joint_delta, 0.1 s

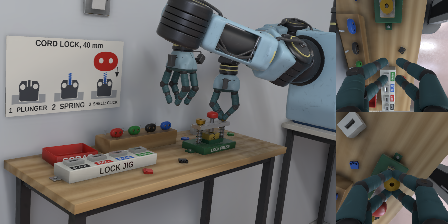R joints 106 12 -103 103 -77 78 58, 376 32 102, 0 0 -100, -86 -50 0, 0, tips 19 -5 129, 19 8 130, -19 6 129, -19 -6 130. L joints 135 72 -122 128 -73 91 -127, 364 266 170, 0 0 -100, -100 0 0, 14, tips 19 15 131, 19 -15 131, -19 -15 131, -19 15 131. Torso joints 643. Base. Camera -417 1114 360, 68 -71 -19, -71 -70 9

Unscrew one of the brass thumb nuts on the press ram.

R480505520499484520081500t499507497i500487494m500489495r500512494 L501499501500501501501501t500500499i500500500m500500500r500500500 B500500500
